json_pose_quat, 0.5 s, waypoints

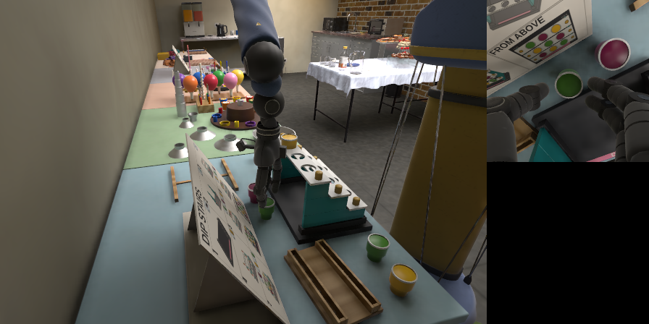R 705 -274 88, 1 0 -100, -88 -48 -1, 55, tips 0 -39 177, 15 38 178, -15 38 178. Base. Camera 1178 184 543, -57 -67 -47, -75 66 -3
{"arm": {"position": [0.705, -0.274, 0.088], "rotation": [0.004, -0.861, 0.509, -0.003], "gripper": 0.055, "thumb": [0.000, -0.039, 0.177], "index": [0.015, 0.038, 0.178], "middle": [-0.015, 0.038, 0.178]}, "base": [0.000, 0.000, 0.000]}

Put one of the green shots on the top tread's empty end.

{"arm": {"position": [0.706, -0.274, 0.058], "middle": [-0.015, 0.039, 0.178]}}
